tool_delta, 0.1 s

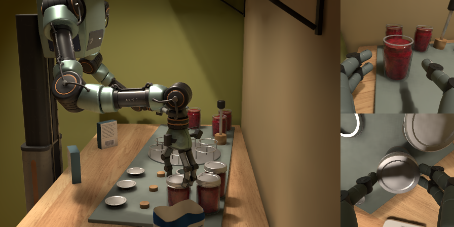R 19 470 1207, -1 100 0, 62 1 -79, 63, tips 0 -39 145, 12 41 147, -12 40 147. L 53 496 2148, 92 13 -36, -37 0 -93, 80, tips 0 49 146, 12 -48 147, -12 -48 147. Base. Camera 587, 0 23 97, 100 1 0

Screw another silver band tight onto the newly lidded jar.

R500500499500500498486t500506500i500495500m500495500 L498502507501501499501t500500500i500500500m500500500 B500500500
